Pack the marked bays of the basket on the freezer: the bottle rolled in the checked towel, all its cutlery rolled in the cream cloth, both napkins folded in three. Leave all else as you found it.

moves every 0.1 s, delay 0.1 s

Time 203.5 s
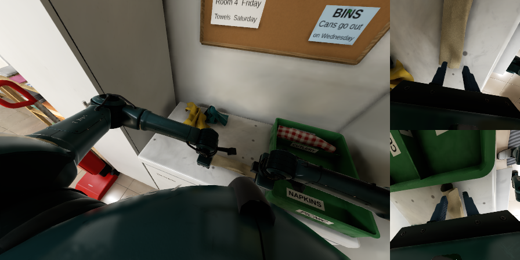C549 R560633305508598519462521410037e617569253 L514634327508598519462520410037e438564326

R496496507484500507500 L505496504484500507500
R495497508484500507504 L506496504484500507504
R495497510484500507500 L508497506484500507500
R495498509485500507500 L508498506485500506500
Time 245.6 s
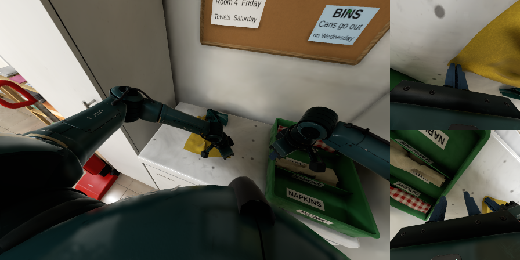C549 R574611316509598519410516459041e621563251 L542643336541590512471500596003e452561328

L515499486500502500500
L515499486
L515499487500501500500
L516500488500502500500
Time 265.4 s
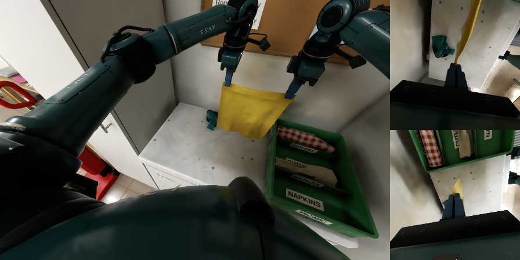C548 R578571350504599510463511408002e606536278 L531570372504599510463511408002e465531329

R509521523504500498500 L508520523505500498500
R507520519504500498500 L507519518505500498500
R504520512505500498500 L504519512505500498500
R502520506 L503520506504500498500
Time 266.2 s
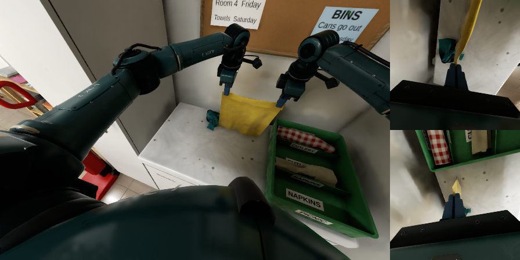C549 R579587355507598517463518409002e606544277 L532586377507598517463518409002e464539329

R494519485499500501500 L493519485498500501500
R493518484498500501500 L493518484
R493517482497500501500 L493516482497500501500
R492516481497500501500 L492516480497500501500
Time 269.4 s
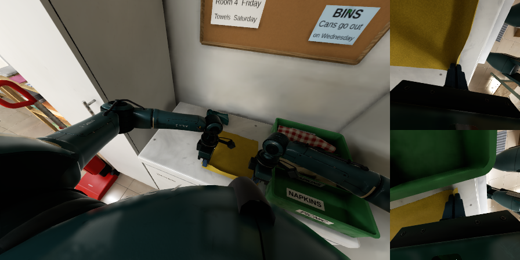C549 R557642300493598482463481409002e613572257 L510641322493598483463481409002e442570324

R502508502513500495500 L500508502513500495500
R501506502514500494500 L500506502514500494500
R500503502510500496500 L500503501509500495500
hold
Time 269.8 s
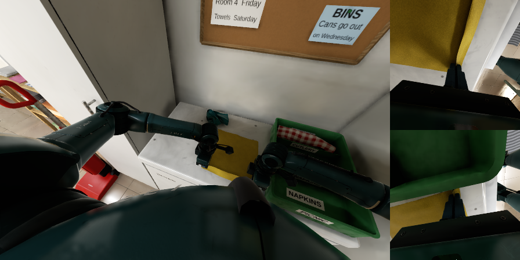C548 R557644301500600499462499407002e614573254 L510643323500600500462500407002e438570324

hold
hold
hold
R500500500 L500501500
R500501500
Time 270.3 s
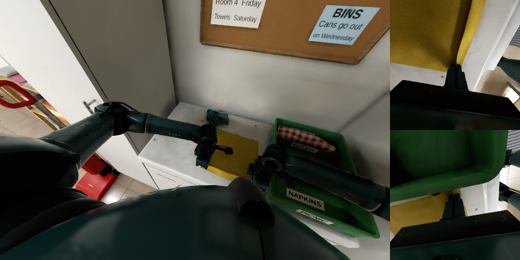C549 R558644301500600500462500407002e614573254 L510643323500600500462500407002e437570323

R500502500 L500502500
hold
L500501500
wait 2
R500501500
hold
R500502500
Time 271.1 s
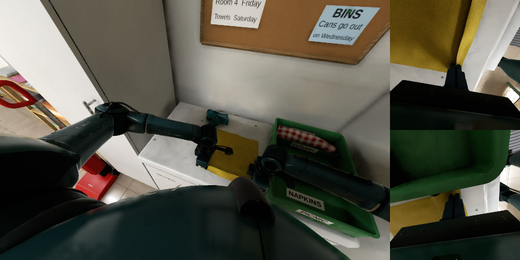C548 R557645301500600500462500407002e614573254 L510644323500600500462500407002e438571323

R500502500 L500502500
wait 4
R500502499500500500506 L500501500500500500506
L500501499
R499502498500500500506 L499501498500500500506
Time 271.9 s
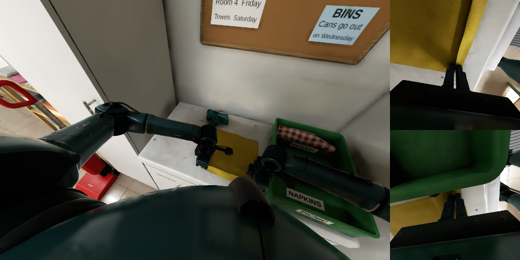C549 R557645301500600500462500407006e614573254 L510644323500600500462500407006e438571323

R499502496 L499501497
R499502495500500499507 L498501497500500500507
R499502495 L498501496
R498502496499500500506 L498501496500500500506
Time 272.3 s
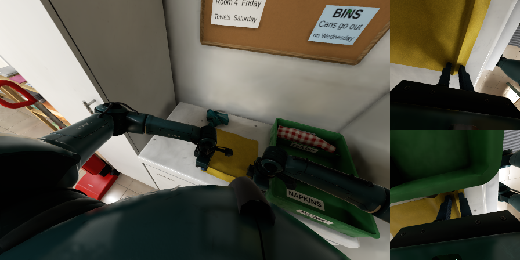C548 R557645300500600500463501407019e614574254 L510644322500600500463500407020e437571323

R498502496 L499501496
R498502495500500500506 L499501497500500501506
R499502495 L498501496
R499502495500500500507 L498501496500500500506
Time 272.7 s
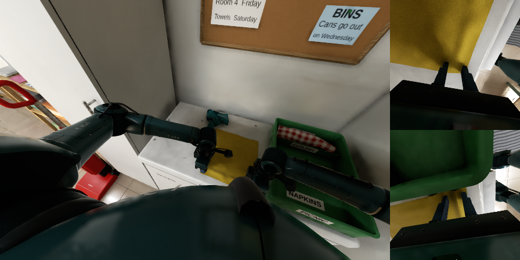C549 R556645298500600500463500407031e615574253 L509644320500600500463500407032e437571323

R499502496 L498501496
R499502496 L499501497
R499502497 L499501497
hold
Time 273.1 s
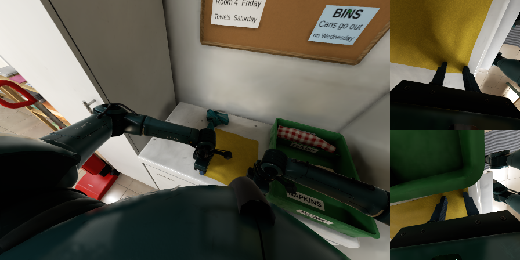C549 R556645297500600500463500407038e615574252 L509644319500600501463501407037e436571323

R500502498
hold
hold
hold
R500498500 L500497500
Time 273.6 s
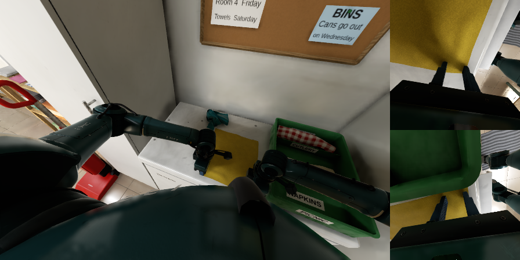C549 R556645297500600500463500407038e615574252 L509644319500600501462501407037e436571323

R500494500 L500493500
R501491501 L501490501
R501491502 L501491502499500500500
R502492506 L503492506
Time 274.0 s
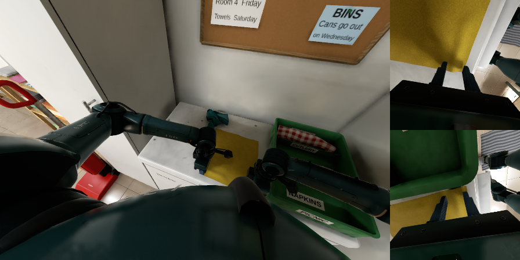C549 R556642297500600500463500407038e615573253 L509641319500600500462500407038e436570323

R504493510 L505493512
R507494516 L507494517
R509495521 L508496521
R510496526500501500500 L511496525
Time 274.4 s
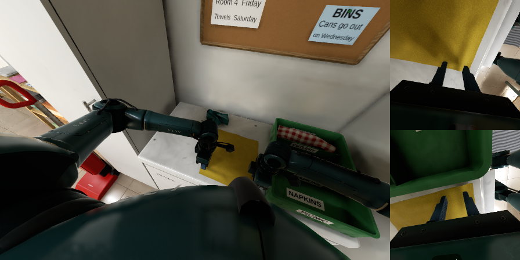C549 R558639303500600500463500407038e615571255 L511638325500600499463499407038e438568325

R510496526 L511497527
R507498517500500500500 L508498518
R503499507
hold
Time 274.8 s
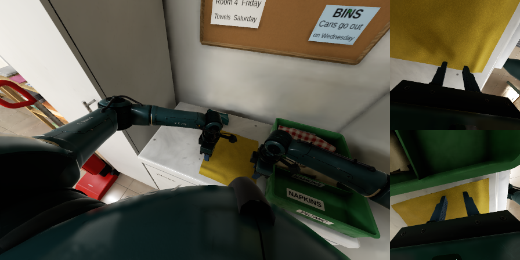C549 R561639310500600500462500407038e614570258 L514637333500600499463499407038e441567325

hold
R501506501 L500506503501501500500
R503512502500501500500 L501512506501502500500
R503515503 L502515507
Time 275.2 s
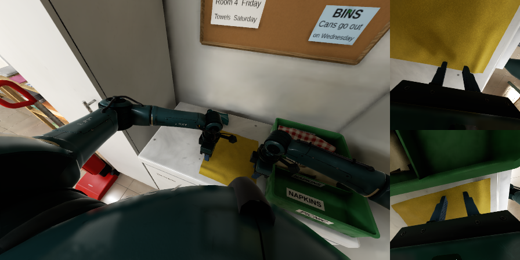C549 R562641311500600500462500408038e613571258 L515639334500600500461500408038e442568325

R502514503500501500500 L502514507501501500500
R501509503 L501509504501501500500
R501503501
hold
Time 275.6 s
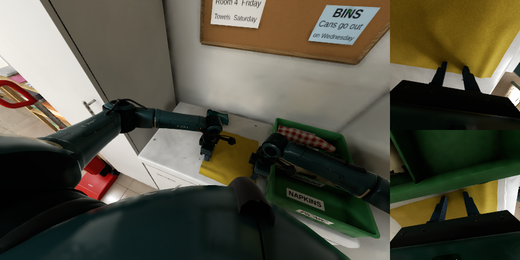C549 R562645312500600500461500408038e612573258 L515643336500600501460501408038e444569324

hold
R500501500 L500500501
R500503500 L500502501
R500504500 L500503500
R500504500 L500504499
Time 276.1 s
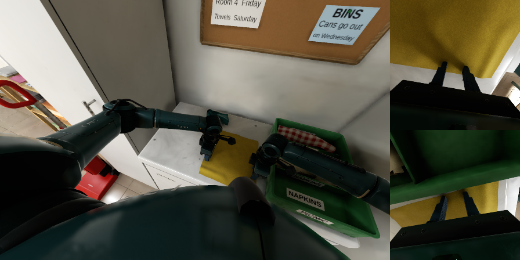C549 R562645312500600500461500408038e612573258 L515644336500600501460501408038e444569324

R500504500 L500505500
hold
hold
hold
R500504500500501500495 L500504500500500500495
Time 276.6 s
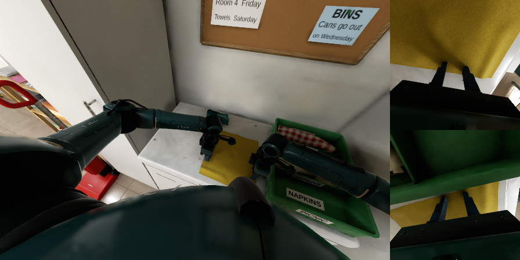C548 R563645313500600500461500408038e612573258 L515644336500600501460501408038e444569325

R501504501 L500504501
R501504503501500500494 L501504502500500500496
R502503504 L501504503
R502503503500500499495 L501504503500500500495
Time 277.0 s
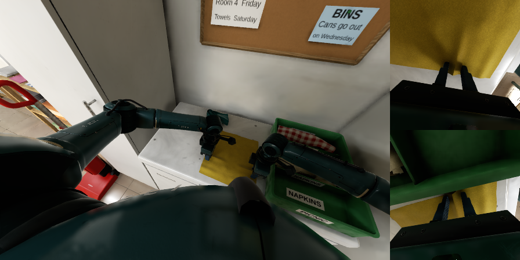C548 R563645313500600500460500408028e612573258 L516644337500600501460501408029e445569325

R502504503 L501504504
R502503503500500500495 L501503503500500500495
R502504503 L501503503
R502503503501500500496 L501504503500500500495
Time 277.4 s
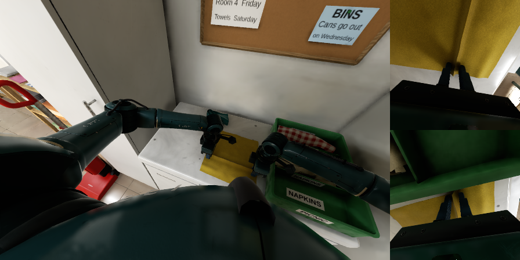C548 R563645314500600500460499408019e612573259 L516644337500600501460501408019e445569325

R502503503 L501504504
R502504504500500499495 L500504504500500500496
R502504504 L500503504
R502503503500500500495 L501504504500500500495
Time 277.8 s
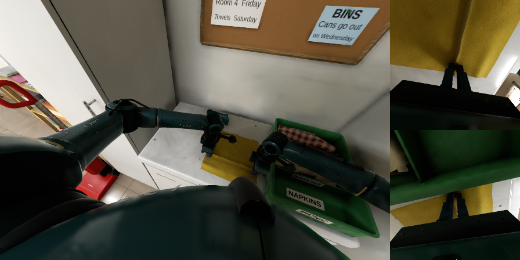C548 R564645315500600500461500408010e611573260 L517644339500600501460501409010e446569325

R503503503500500500495 L501504504500500500495
R502504503 L501504503
hold
R501503501
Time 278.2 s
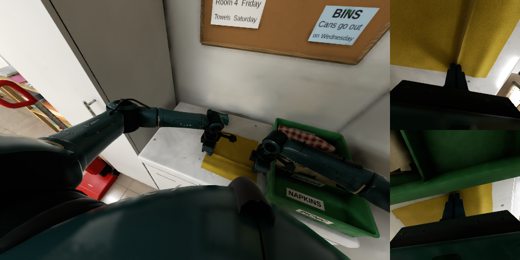C548 R564645316500600500461500408002e611573260 L517644340500600501460501409002e446569325

hold
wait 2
R501492501 L500492501
R502480501 L500480502
R501471503 L501472503500499500500
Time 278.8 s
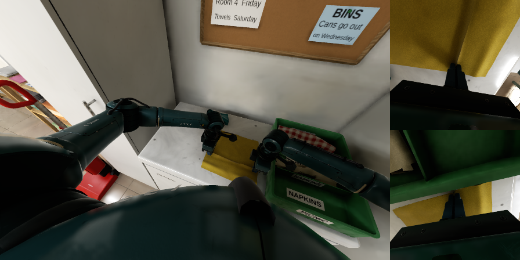C549 R564640316500600500461500408002e612571259 L517638340500600501460501409002e445567325

R501470502 L500471502499499500500
R501471502500501500500 L501471503
R501472502 L501472503
R501472502 L501473503
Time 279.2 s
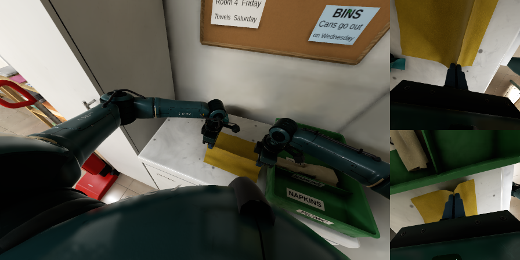C549 R565629317500600500460500408002e614567260 L517628341500600500460500408002e444562327

R501471503 L502472503
R502472503 L502472503
R503472503 L503472503
R505472502 L505472503
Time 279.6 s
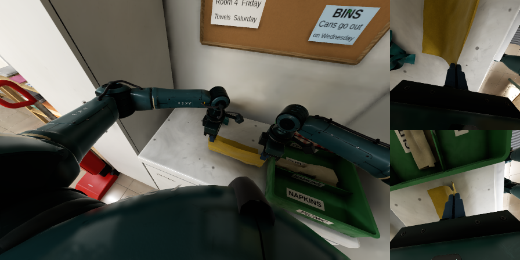C549 R566617318500600500460500408002e615562261 L518616342500600500460500408002e444557329

R505472502 L506472503
R506472502 L507472503
R507472502e505484501 L507472503
R507472502 L507473503
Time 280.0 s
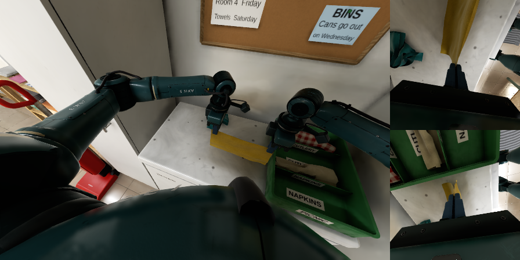C549 R568605319500600500460500408002e617556262 L521604343500600500460500408002e447551330

R508473502500500500500 L508473502
R507473502 L508473502
R508473501 L508473502
R508473501 L509473501
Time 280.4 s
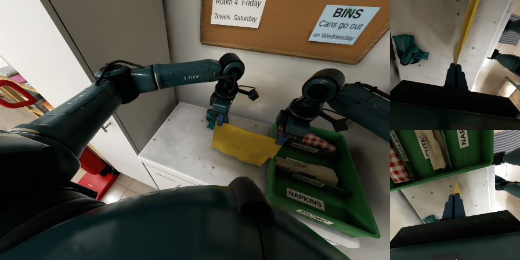C549 R571594320500600500460500408002e618551262 L524593344500600500460500408002e450545331

R509473500 L509473501
R510473500e505482497 L510473500
R511473500e506475496 L511473501
R511473499e506473495 L512473500
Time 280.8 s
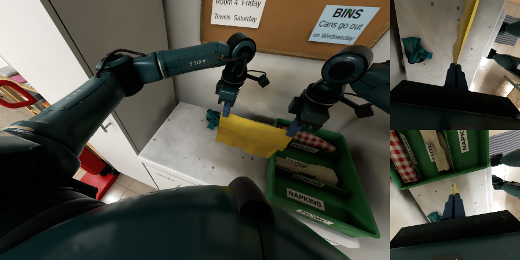C549 R575583320500600500460500408002e620544261 L528581344500600500460500408002e455539331

R511475499e505476495 L511476500
R507484499 L507484500
hold
hold
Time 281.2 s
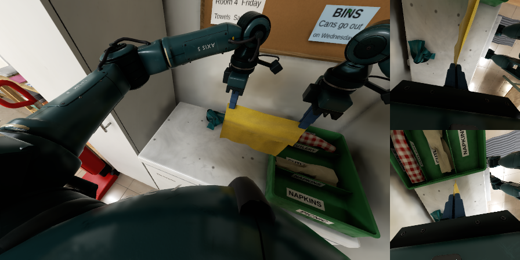C548 R578575320500600500460500408002e621537260 L531574344500600500460500408002e459535331

hold
hold
hold
hold
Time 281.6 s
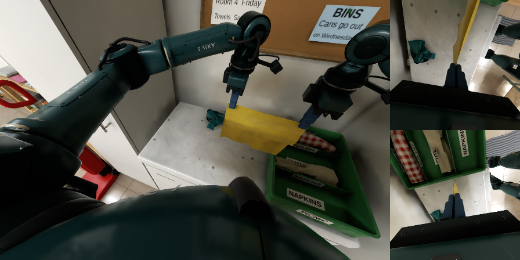C549 R578576320500600500460500408002e621537260 L531574344500600500460500408002e459535331

hold
hold
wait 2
B500501495
B499502484
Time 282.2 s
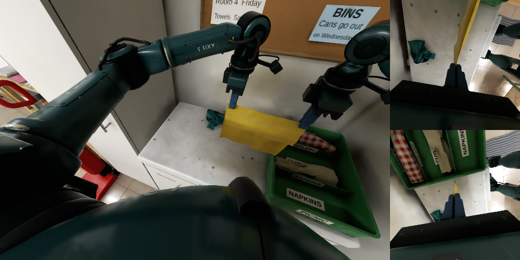C549 R578576320500600500460500408002e621537260 L531574344500600500460500408002e459535331

B498504469
B497505454
B497507442
B496509433
